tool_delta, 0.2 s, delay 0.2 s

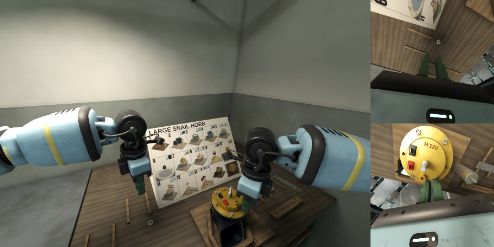R 182 366 285, -1 100 0, 61 0 80, 8. L -140 327 317, 0 100 0, 56 0 -83, 16. Base. Camera 468, 0 34 94, 100 0 0

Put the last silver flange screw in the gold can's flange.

R500500499500500500515 B500500500
